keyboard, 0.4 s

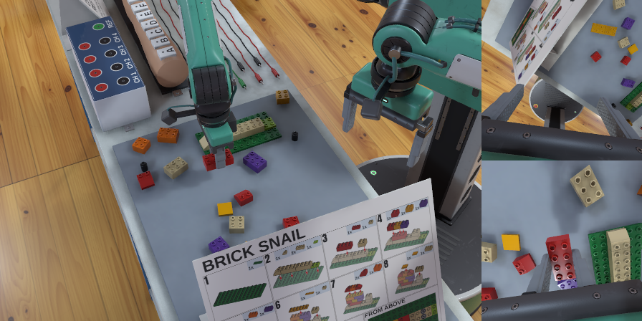R -83 939 836, 0 100 -1, -34 1 94, 31. L 202 671 625, 0 100 0, -75 0 66, 110. Base. Camera 1020, -3 75 66, 100 3 0

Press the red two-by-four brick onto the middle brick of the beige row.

R> d10 f7 w84 q2 x31
